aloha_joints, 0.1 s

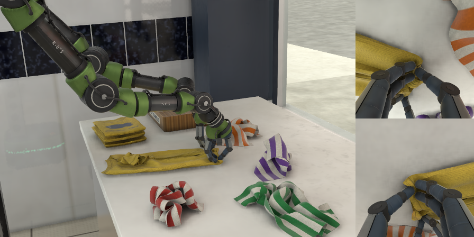R joints -9 27 55 -8 -43 -146, 686 -106 20, 3 23 -97, -96 27 4, 0, tips 0 -9 146, 12 10 146, -12 7 146. L joints -18 35 41 -11 -36 -142, 698 -1 22, 2 -23 -97, 99 14 -2, 0, tips 0 9 147, 12 -7 147, -12 -7 148. Torso joints 722. Base. Camera 134 -1486 644, 27 91 -30, 95 -30 -5
[-0.319, 0.617, 0.714, -0.200, -0.632, -2.478, 0.00, 0.000, 0.009, 0.147, 0.012, -0.007, 0.147, -0.012, -0.007, 0.148, -0.157, 0.470, 0.959, -0.146, -0.746, -2.556, 0.00, 0.000, -0.009, 0.146, 0.012, 0.010, 0.146, -0.012, 0.007, 0.146, 0.722, 0.000, 0.000, 0.000]

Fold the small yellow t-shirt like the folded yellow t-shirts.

[-0.321, 0.617, 0.703, -0.203, -0.625, -2.474, 0.00, 0.000, 0.007, 0.145, 0.012, -0.001, 0.147, -0.012, 0.000, 0.146, -0.159, 0.470, 0.950, -0.148, -0.739, -2.552, 0.00, 0.000, -0.003, 0.145, 0.012, 0.006, 0.146, -0.012, 0.002, 0.146, 0.721, 0.000, 0.000, 0.000]
